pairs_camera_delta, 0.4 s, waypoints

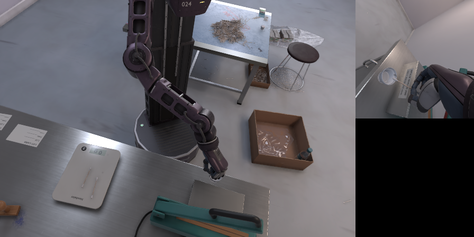R 110 190 751, -29 79 54, 83 49 -27, 0, tips 15 32 90, 17 43 92, 5 37 58, -8 34 51, -18 34 46. Camera 1650, 8 -59 -81

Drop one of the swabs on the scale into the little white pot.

position x=+20 y=+16 z=+1 rotation rx=-2.2 ry=-7.8 rz=-7.4 thumb thumb_x=+1 thumb_y=+3 thumb_z=-1 index index_x=+0 index_y=-2 index_z=-1 middle middle_x=+0 middle_y=+0 middle_z=+0 ring ring_x=+0 ring_y=+0 ring_z=+0 little little_x=+0 little_y=+0 little_z=+0
